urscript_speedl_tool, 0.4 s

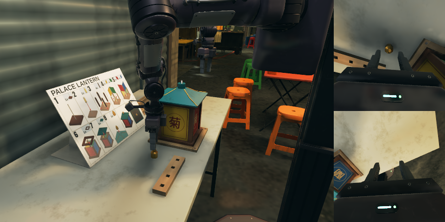R 217 265 1267, 0 100 0, 69 0 72, 52. L -41 435 759, 0 100 0, 7 0 100, 46. Base. Camera 1295, 1 37 93, 100 -2 0

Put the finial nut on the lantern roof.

speedl(in_tool([-0.001, -0.001, 0.000, 0.01, 0.00, -0.01]), a=5) # right
rq_move(134) # right
speedl(in_tool([0.001, -0.001, 0.007, -0.01, 0.00, -0.01]), a=5) # left
rq_move(148) # left
set_base([0.000, 0.000, 0.000])
